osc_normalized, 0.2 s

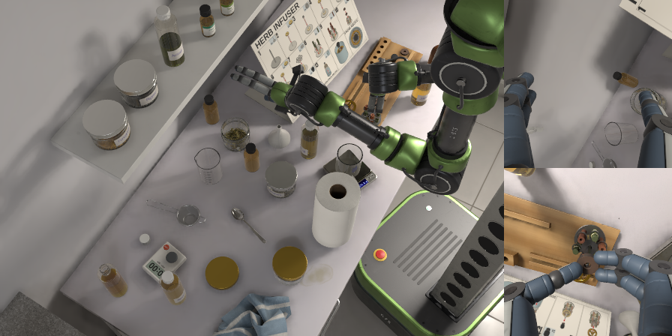R 378 24 101, 3 -4 -100, -62 79 -5, 13, tips 0 -15 128, 12 15 131, -12 15 131. L 550 335 305, 92 14 -36, -27 -43 -86, 126, tips 0 75 145, 12 -74 147, -12 -74 147. Base. Camera -200 951 1588, 39 -30 -87, -68 -74 -5

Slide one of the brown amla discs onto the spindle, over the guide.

[-0.002, -0.001, -0.087, 0.000, 0.000, 0.000, 1.00, 0.000, 0.000, 0.000, 0.000, 0.000, 0.000, 0.000, 0.000, 0.000, 0.000, 0.000, 0.000, 0.000, 0.000, 0.000, -1.00, 0.000, 0.000, 0.000, 0.000, 0.000, 0.000, 0.000, 0.000, 0.000, 0.000, 0.000, 0.000]
